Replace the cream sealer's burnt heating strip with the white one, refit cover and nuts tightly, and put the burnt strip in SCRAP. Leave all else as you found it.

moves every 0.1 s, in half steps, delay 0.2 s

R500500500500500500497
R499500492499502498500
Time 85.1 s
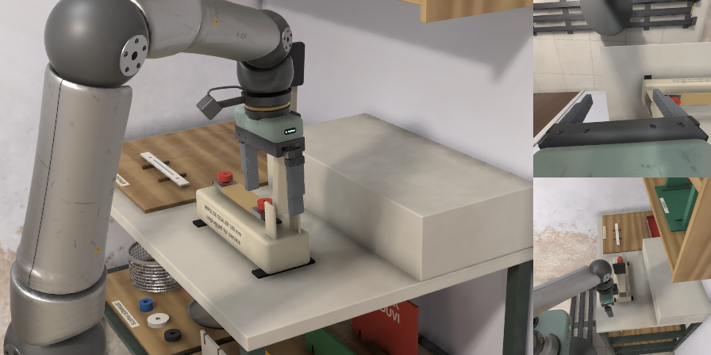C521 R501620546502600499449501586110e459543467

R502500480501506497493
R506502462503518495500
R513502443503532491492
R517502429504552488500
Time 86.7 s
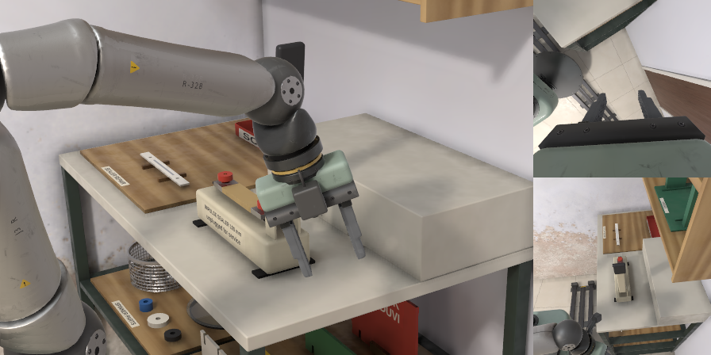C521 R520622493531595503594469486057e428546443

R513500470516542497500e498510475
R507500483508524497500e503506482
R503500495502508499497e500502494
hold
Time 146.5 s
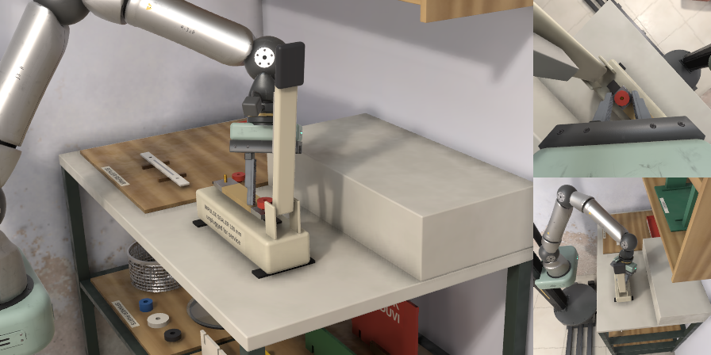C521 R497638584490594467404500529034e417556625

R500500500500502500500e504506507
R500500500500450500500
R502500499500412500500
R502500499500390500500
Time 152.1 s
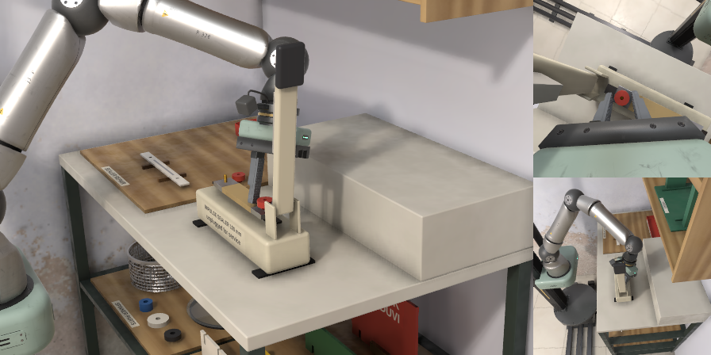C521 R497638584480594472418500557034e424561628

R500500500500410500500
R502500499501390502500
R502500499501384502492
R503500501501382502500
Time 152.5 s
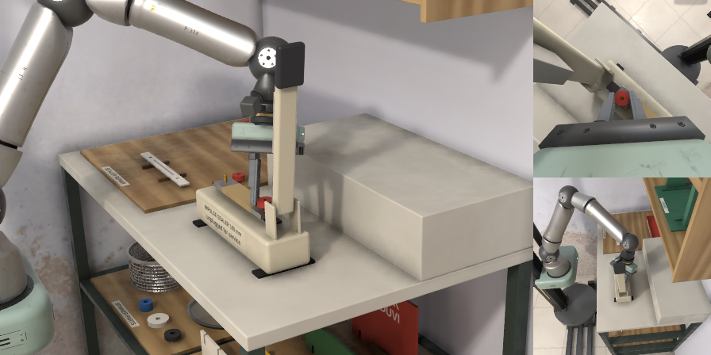C521 R497638584495594466401501517025e418557626

R501500502501384502500
R501500502501388502500
R501500502501396502500
R499500503501404502500
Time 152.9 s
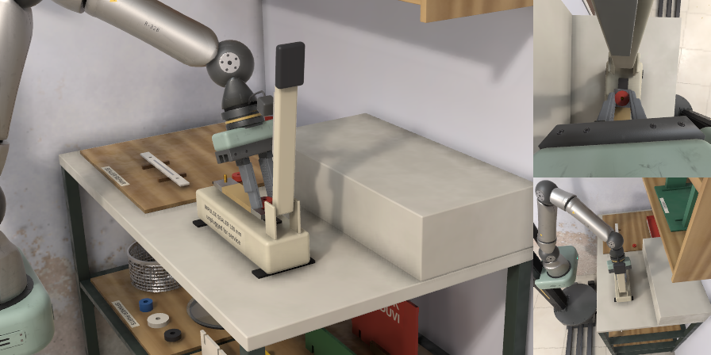C521 R498638584526594477432500426024e401544607

R499500503501414502500
R498500501499422503500
R498498501498450501500
R498498501498480501500
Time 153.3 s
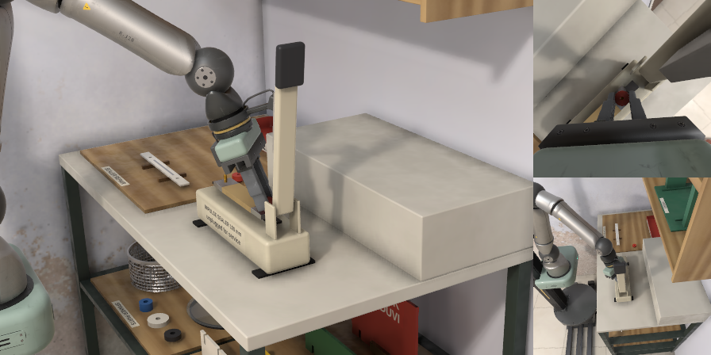C521 R498638584534594496486500401024e397542598

hold
hold
R497500499501526502510
R497500499501552502500
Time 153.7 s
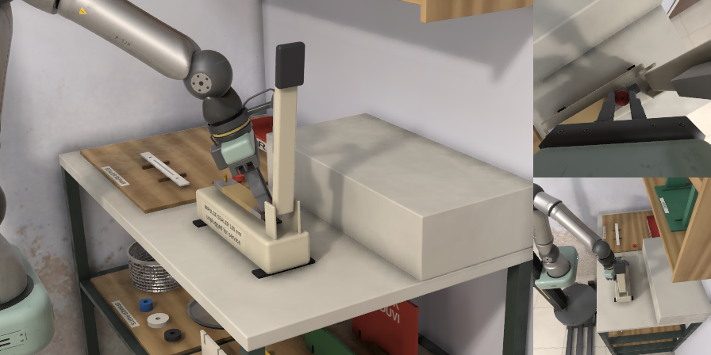C521 R498638585535594501503500400024e397542596

R500500500498570501500
R500500500498582501500e514508544
R500500500500594500500
R499500498500606500500
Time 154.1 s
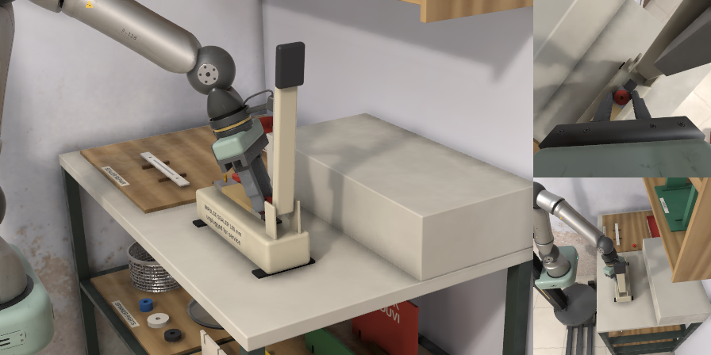C521 R497638584530594484454500411034e399543602

R499500496500614500500
R499500498500616500500
R500500500500616500500
R498502501500616500500
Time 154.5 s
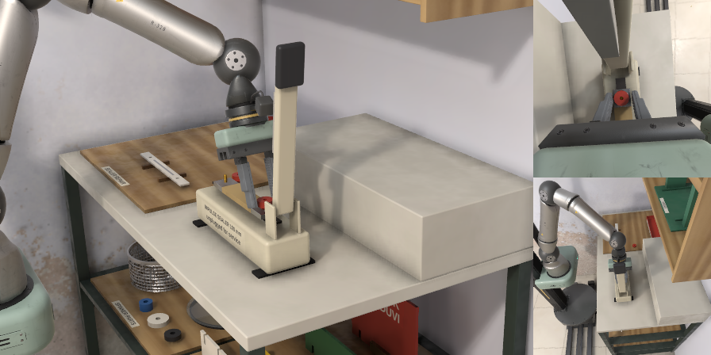C521 R497637584512594468406500465034e406547614

R498502501500608500500
R498502501500592500500
R498500501500554500485
R500500500500496500500
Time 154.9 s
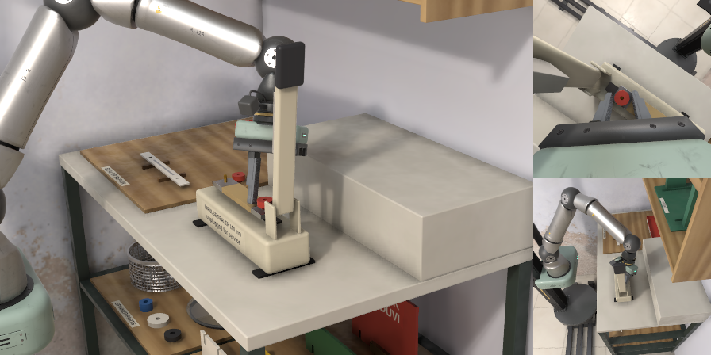C521 R497638584484594470412500547034e421559626

R501500497500444500500
R499500498500408500500
R502500499500388500500
R502500499500384500492
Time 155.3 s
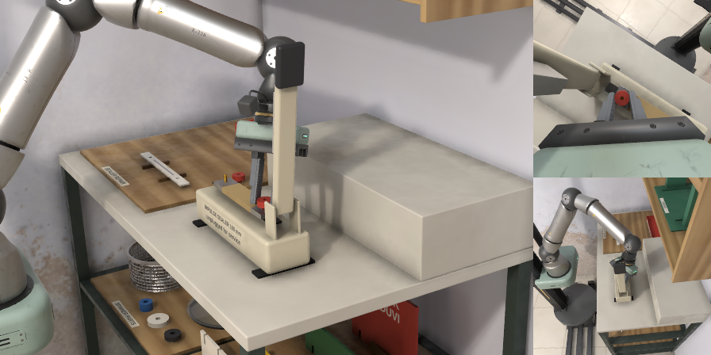C521 R497638584488594468406500534025e422559626

R502500499500384500500
R501500502501384502500
R501500502501388502500
R501500502501398502500
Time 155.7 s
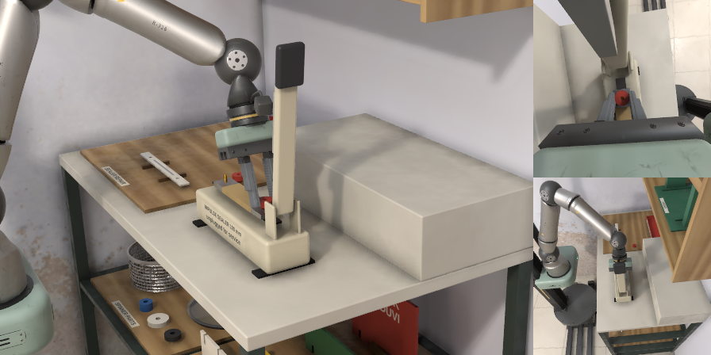C521 R497638584518594471415500448024e406548614

R501500502501406502500
R499500503501412502500
R498500501500424500510
R498500501500474500500
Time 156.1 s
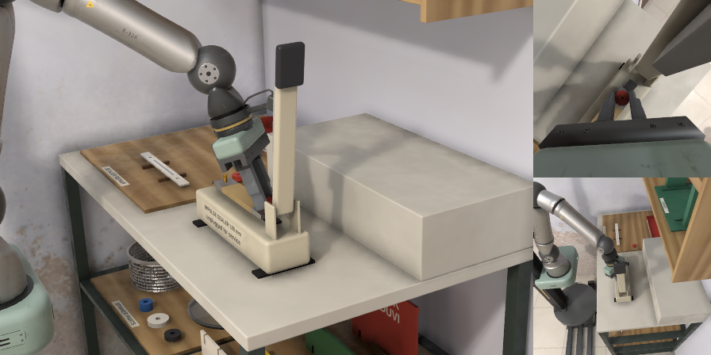C521 R498638584533594492475500403024e398543600

R499500498499530503500
R502500499499566503500
R501500497500584500500e513508540
R499500498500592500500
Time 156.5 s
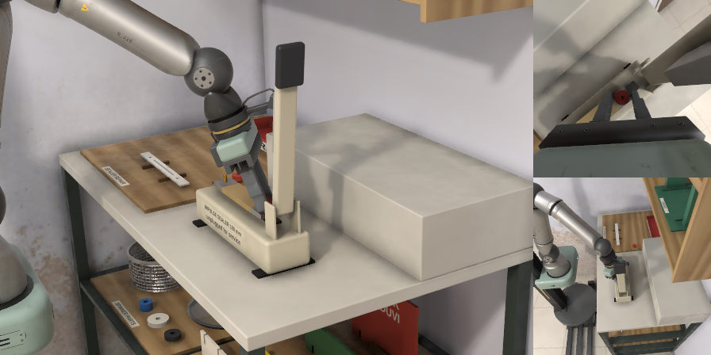C521 R498638584533594493481500402034e397542597

R498500501500604500500
R499500498500614500500
R499500498500616500500
R499502498500616500500
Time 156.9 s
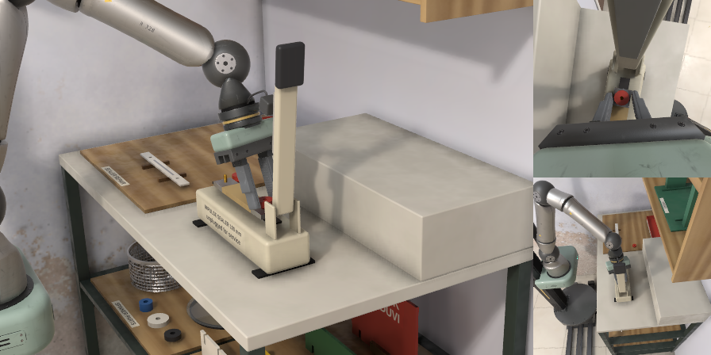C521 R497637584520594473419500441034e402545608

R498502501500616500500
R498502501498610501500
R498500501498598501500
R498500501500564500484
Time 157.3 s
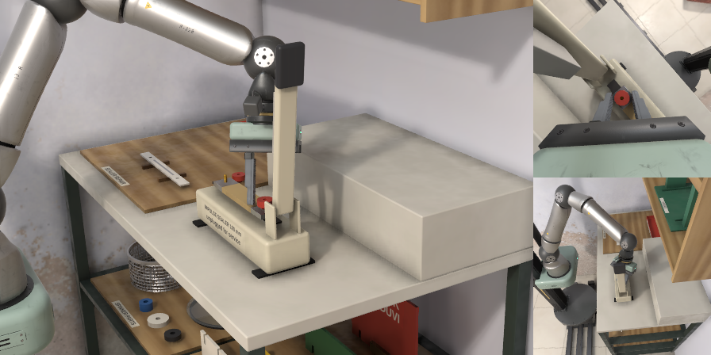C521 R497637584491594467404500526034e416555623

R500500500500502500500
R499500498500448500500
R501500497502410499500
R502500499502390499500
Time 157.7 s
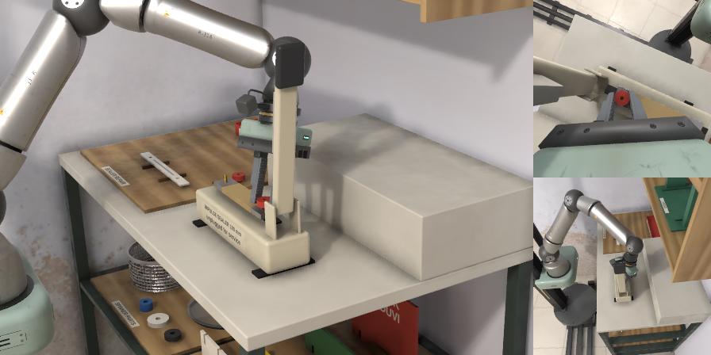C521 R497637584482594470414500551026e424561627

R502500499500384500500
R502500499500382500490
R502500499501384502500
R501500502501388502500
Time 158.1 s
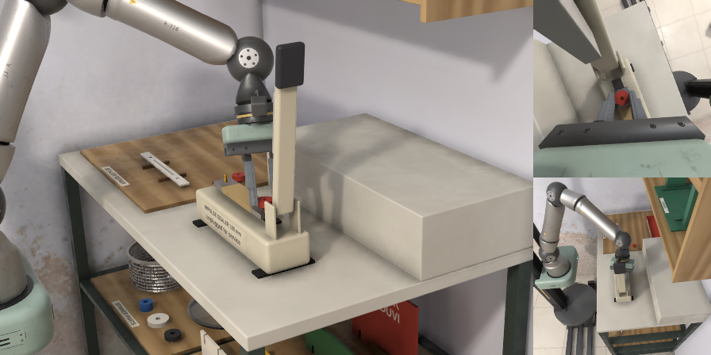C521 R497637584510594467404500471026e410551618

R501500502500396500500
R501500502500404500500
R501500502501412502500
R500500500500418500500
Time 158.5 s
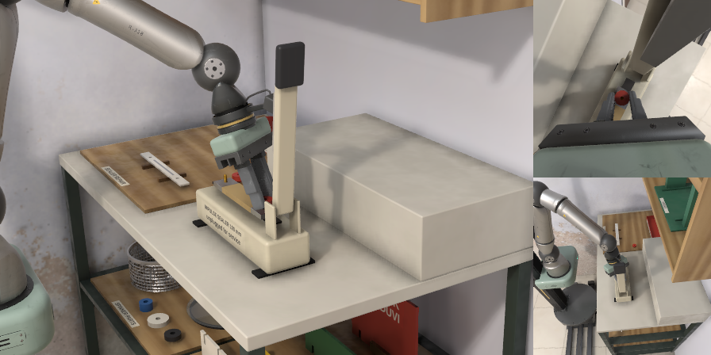C521 R498637584531594485457500410026e399543602

R500500500500446500500
hold
hold
R500500500500500500500
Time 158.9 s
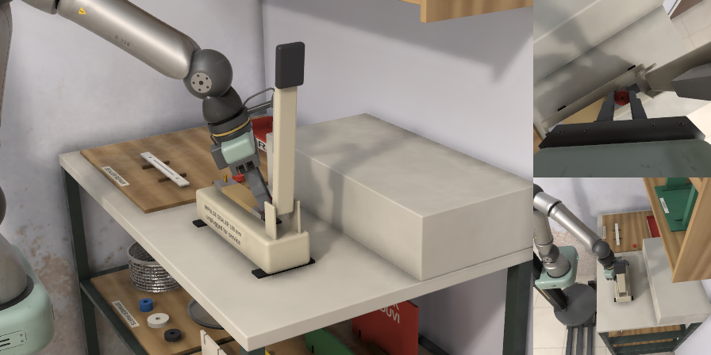C521 R498637585534594502505500400026e397542596

hold
R500500500500502500510
R500500500500520500509
R499500498500546500500
R500500500500566500500
R500500500501580502500e513506540
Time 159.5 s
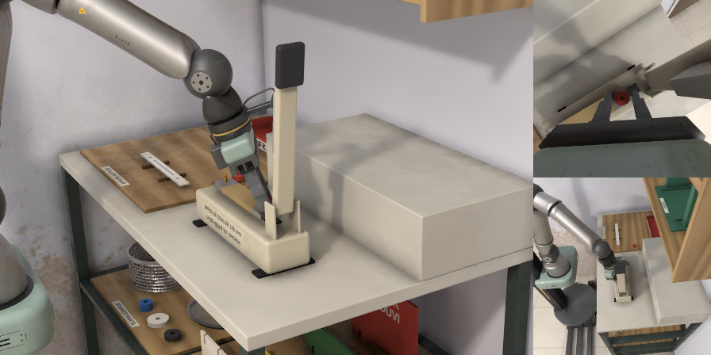C521 R498637584535594500499500400036e397542596

R500500500501592502500
R500502500498604501500
R499500496497612499500
R497500499499616498500
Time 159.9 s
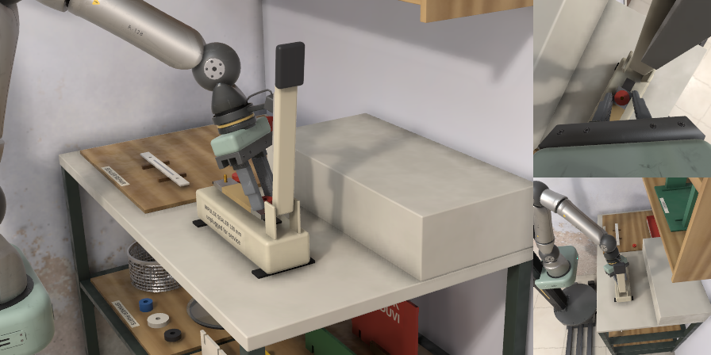C521 R498637584525594478435500424035e402545608

R497500499500618500500
R498502501500616500500
R499502503500610500500
R498500501500598500500
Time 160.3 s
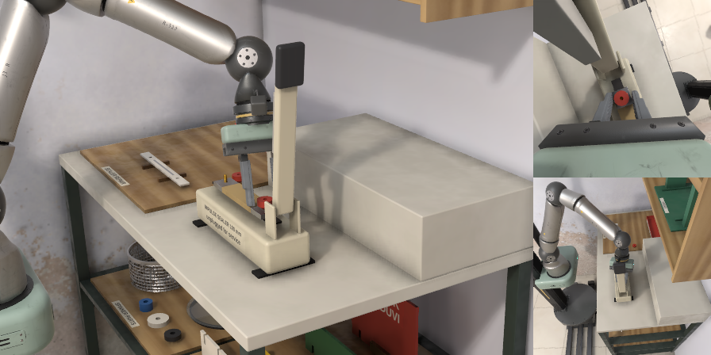C521 R497637584499594466400500503035e416555623

R500502500500570500484
R499500498500512500500
R500500500500458500500
R499500498500418500500
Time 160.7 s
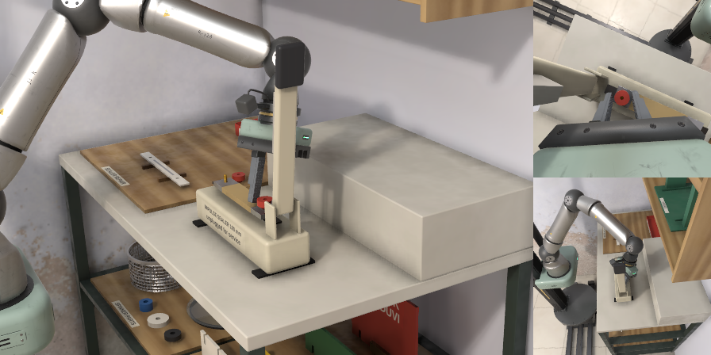C521 R497637584479594472420500559026e425562627

R502500499500394500500
R502500499502386499490
R502500499503386501500
R502500499501386502500
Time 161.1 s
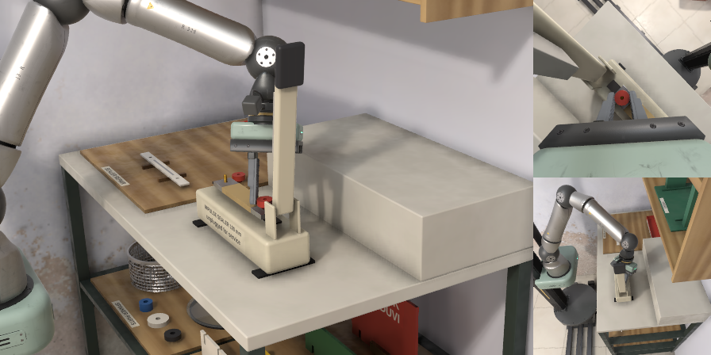C521 R497637584501594465400500498026e411551620

R502500499500388500500
R501500502500396500500
R501500502501404502500
R500500500500420500500
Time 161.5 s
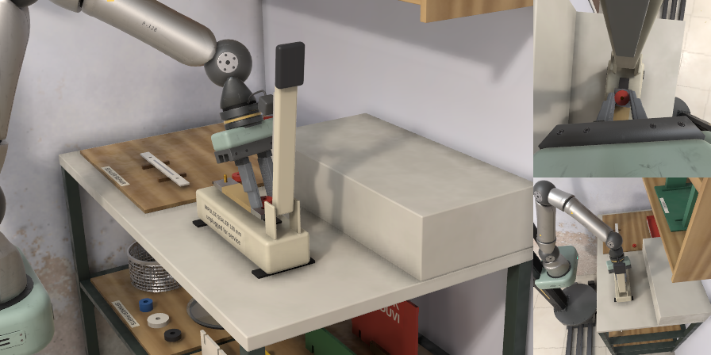C521 R497637584524594476429500430026e401545607

R500500500500440500510
R500500500500482500508
R500500500500530500500
R500500500500564500500
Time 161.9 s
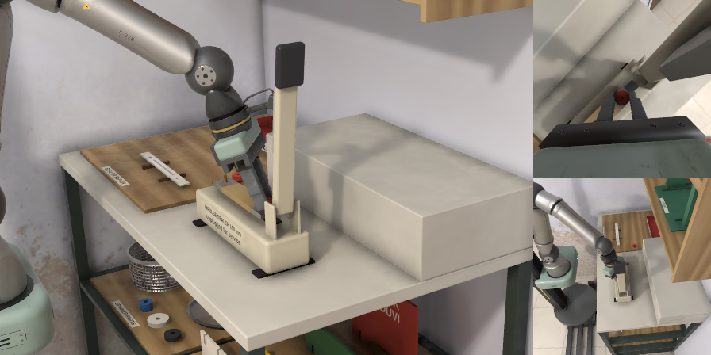C521 R498637584534594494483500401026e397542598

R499500498498584501500
R499500498499596503500e533518563
R499500498500606500500
R500500500499612498500
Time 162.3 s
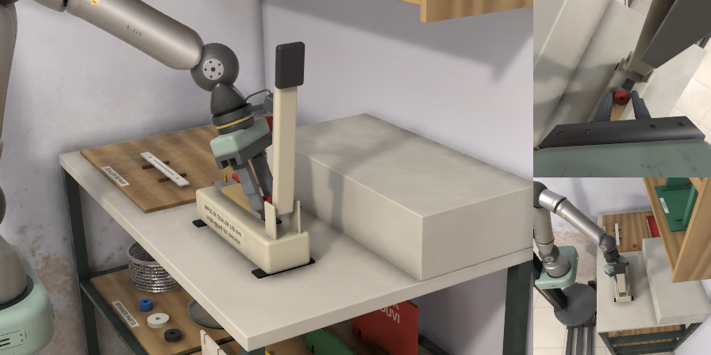C521 R497637584526594478437500422034e401545607

R497500499500614500500
R498502501500614500500
R498502501500614500500
R500502500500602500500
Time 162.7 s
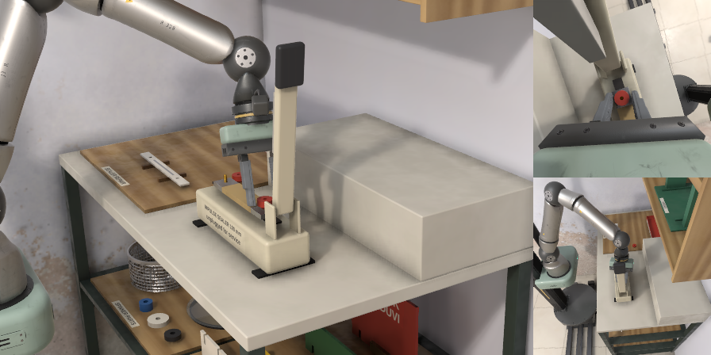C521 R497637584501594466400500497034e415554622

R500500500500578500500
R498500501500536500485
R499500498500484500500
R499500498500438500500
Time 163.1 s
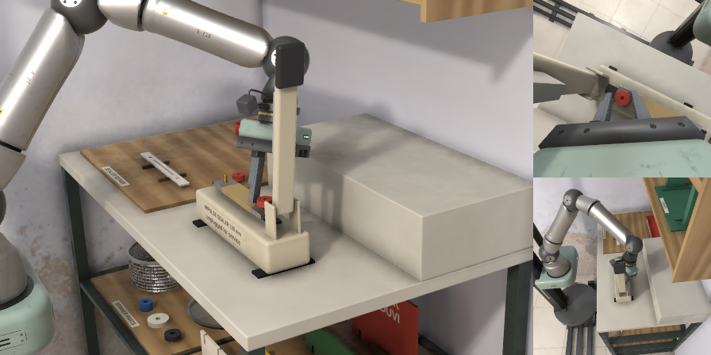C521 R497637584480594472418500558034e424561627

R501500497500404500500
R502500499500388500500
R502500499500384500492
R503500501501384502500
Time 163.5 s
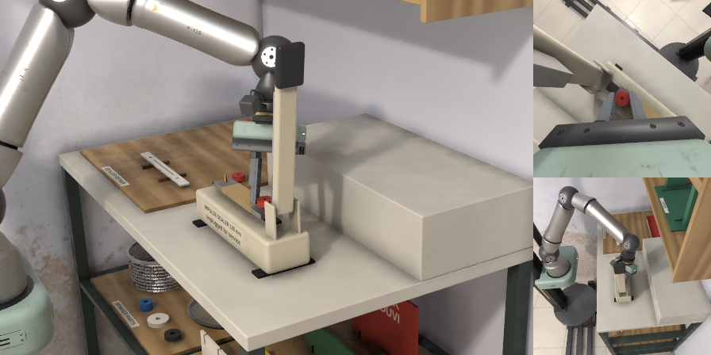C521 R497637584496594466401500511024e413553621

R501500502501384502500
R501500502501390502500
R501500502501402502500
R499500503501410502500
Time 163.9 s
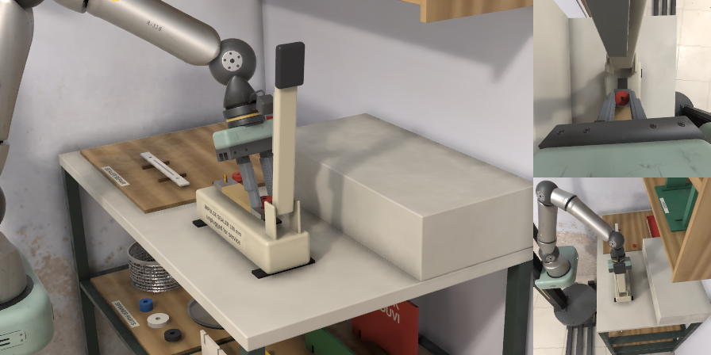C521 R498637584522594473422500437024e403545609

R500498500500412500500
R500494500500414500500
R500494500500442500500
R500498500500476500500
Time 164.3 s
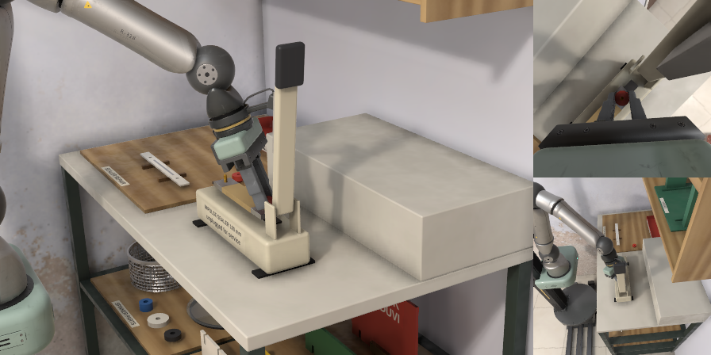C521 R498637584534594497491500400024e397542596

hold
hold
R500498500
R500494500500500500490
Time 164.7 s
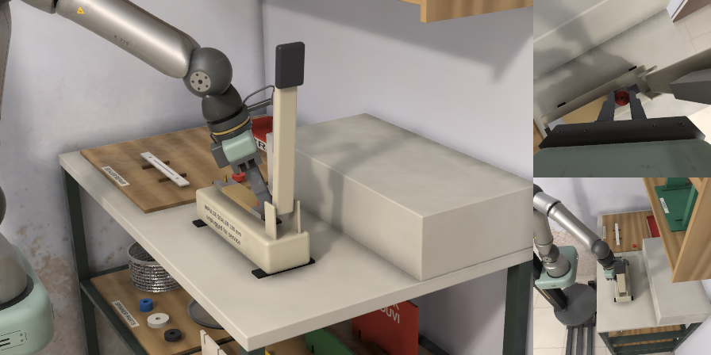C521 R498636584534594503510500400024e397542595

R500490500
R498484501
R499478503
R499474509
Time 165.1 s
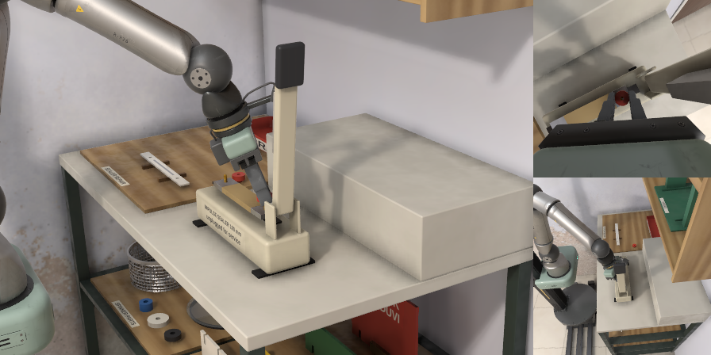C521 R498635585534594503510500400024e396542595

R494474525
R487476542
R480480566
R475486584
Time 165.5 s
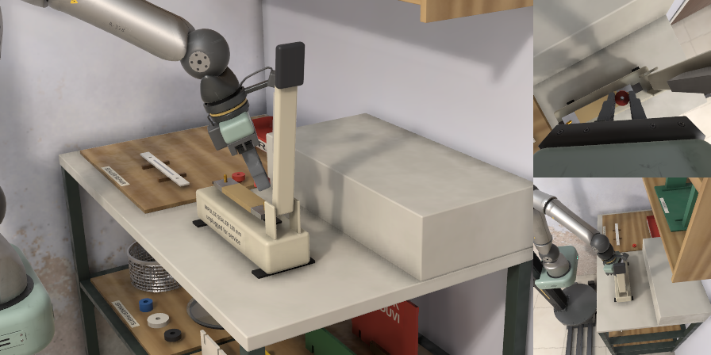C521 R497629588534594503510500400024e393541594

R473492595
R470496601501500502500
R469500603
R469504603
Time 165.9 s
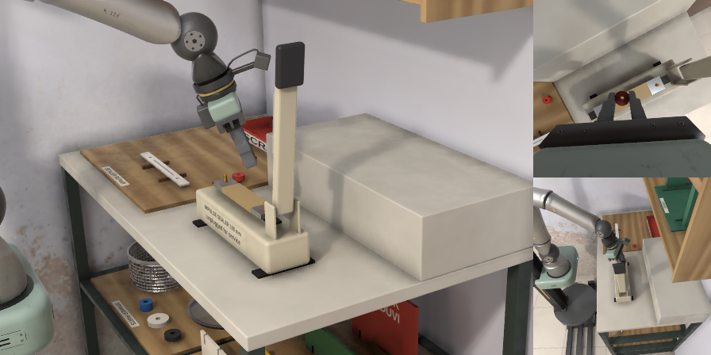C521 R490626610534594503510500400024e386540594

R468512601
R468518599
R469526597
R468532593
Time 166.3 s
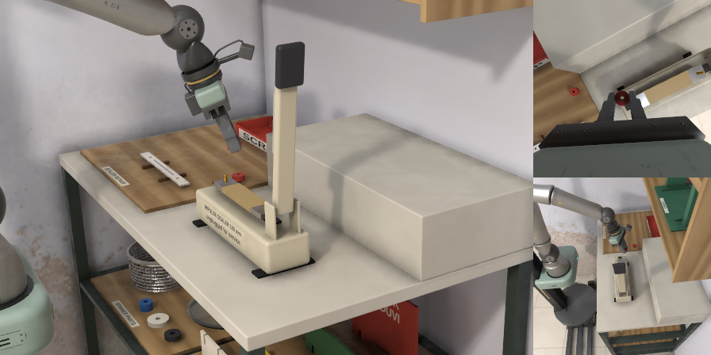C521 R483629633534594503509500400024e386540597

R467544585
R468556576
R474564561
R477566546
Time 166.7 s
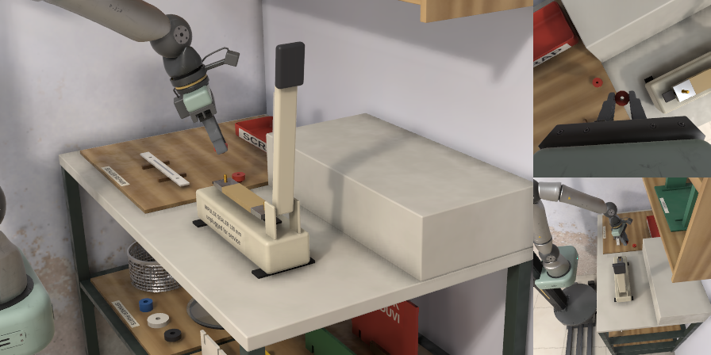C521 R477637650534594503509500400024e389541602

R484558528
R492546515
R496532506e506506523
R499518503
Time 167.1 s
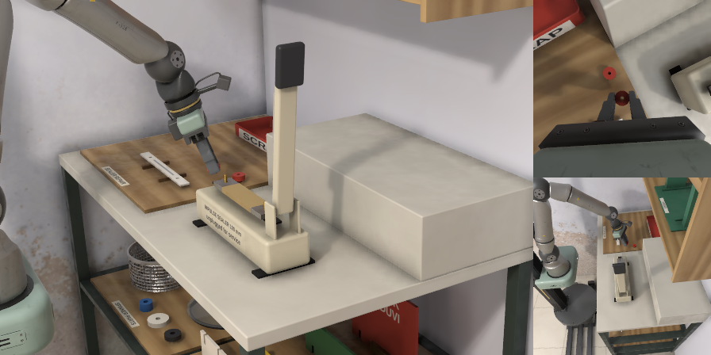C521 R473650659534594503510500400024e393543611

R500508500
hold
hold
hold
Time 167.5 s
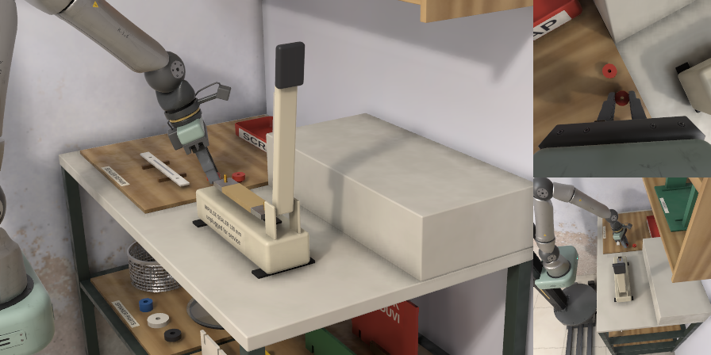C521 R472654660534594503510500400024e395544614

R500502500
R501506502
R500508500
R500510500
R500512500
R500512500
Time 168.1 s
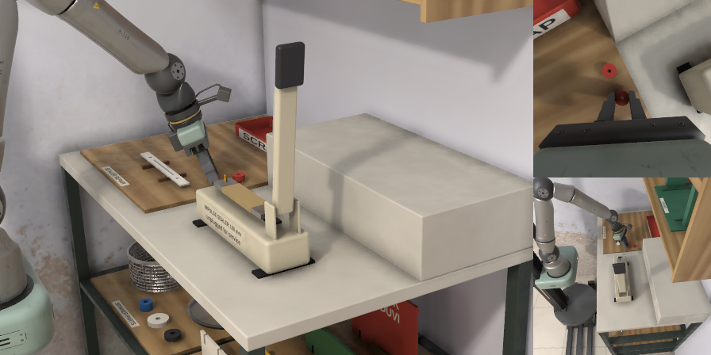C521 R472655660534594503510500400024e395545615

R500508500
R500506500
R500500500
hold
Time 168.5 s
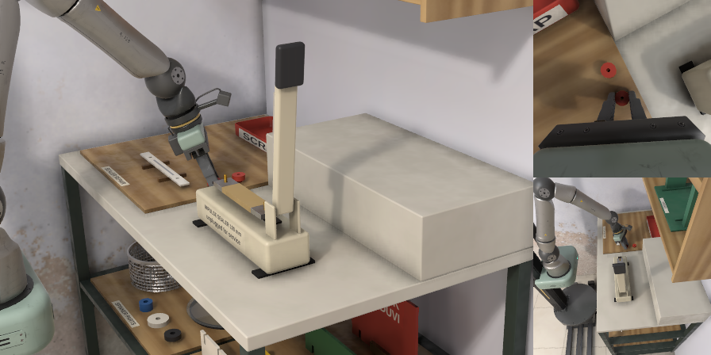C521 R472657660534594503510500400024e396545616

hold
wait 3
R500500500500500500516
hold
hold
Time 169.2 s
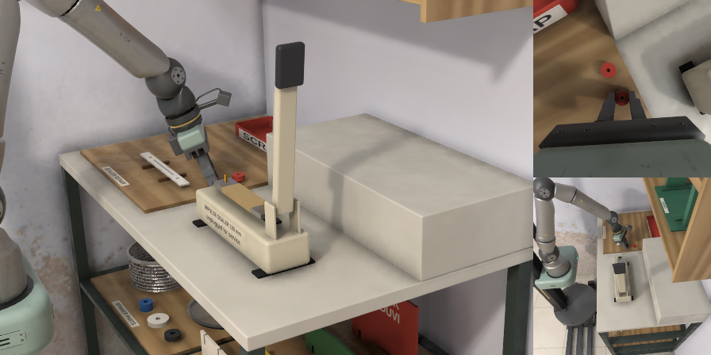C521 R472657660534594503510500400024e396545616

hold
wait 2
R500492500
R500484500
R504470494502504499500
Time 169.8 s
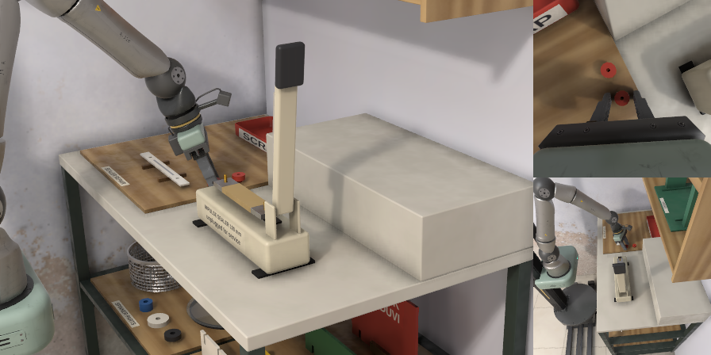C521 R472657660534594503510500400040e395545615

R511458488506510500500
R522446478513518502500
R532438468520526504503
R537434458525532504500
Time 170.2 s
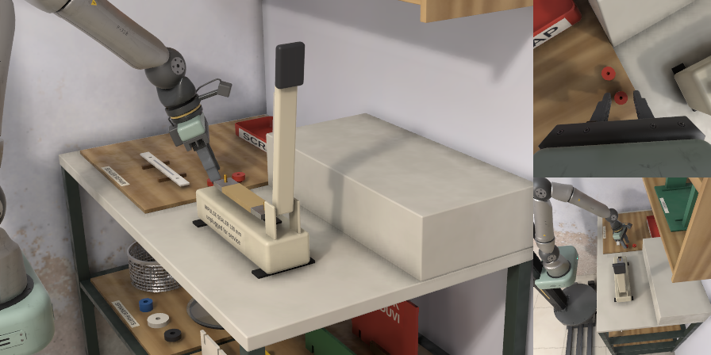C521 R473650659534594504506502400040e393544612

R539434451525536504500
R531440441521538506500
R520444434519540506500
R511450425515542506500
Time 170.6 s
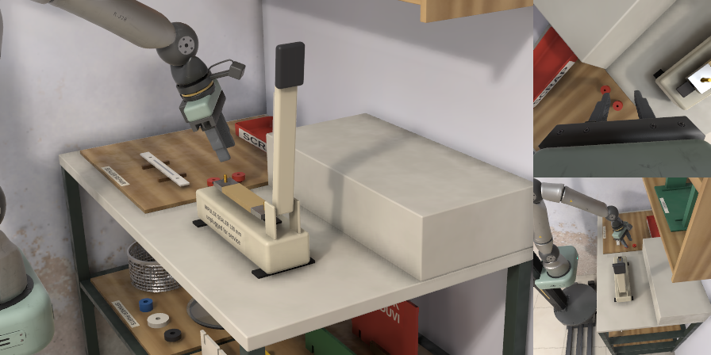C521 R481636650533593513482519404043e390541603

R505458418509542508504
R503474415505542515500
R506490411502542520500
R512506410499542528500
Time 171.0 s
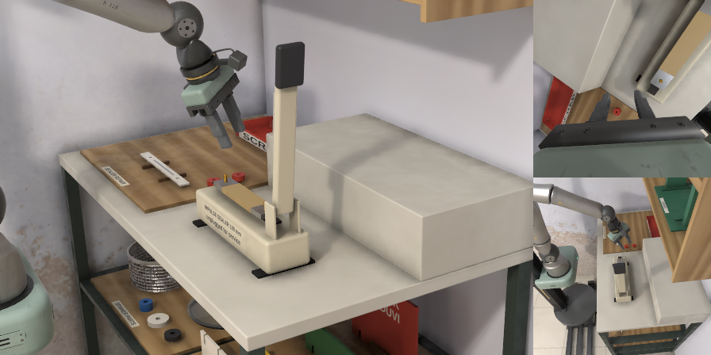C521 R484624631532594512448528419047e385540595

R515516411496542533500
R517522418496538531500
R513520432494532527503
R510514453496522518500
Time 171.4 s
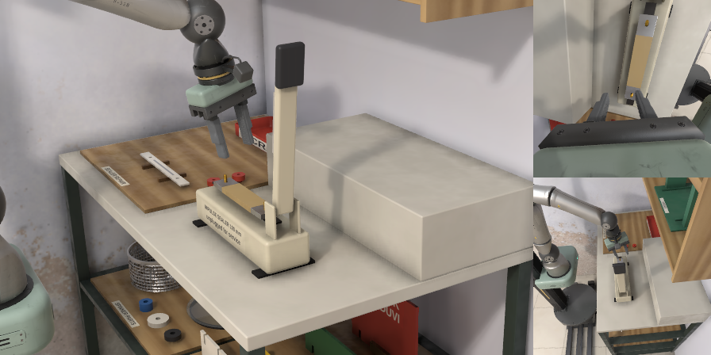C521 R487626611513599504421513441047e394542599

R506508473497512509500
R501502485497506505500
R502502493
hold
